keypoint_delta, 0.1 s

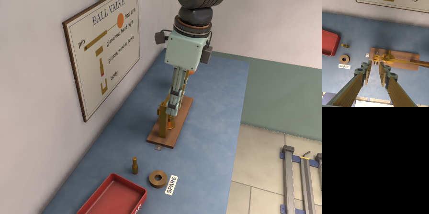R 50 490 623, -12 99 4, 32 0 95, 27. Camera 645, 1 63 78, 100 -2 0

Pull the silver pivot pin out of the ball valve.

R500500500509500526491500475
